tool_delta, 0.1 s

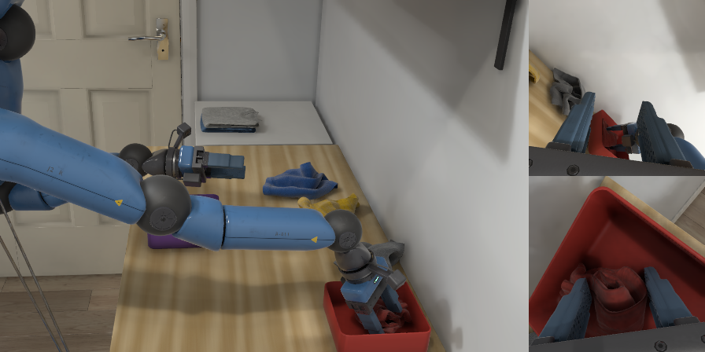R 257 778 1018, 46 89 5, -54 32 -78, 60. L -34 590 1283, 100 0 -7, -5 -71 -70, 48. Base. Camera 1590, 1 43 90, 100 -3 0

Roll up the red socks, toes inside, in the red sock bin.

R500500500500500500498 L500500500 B500500500
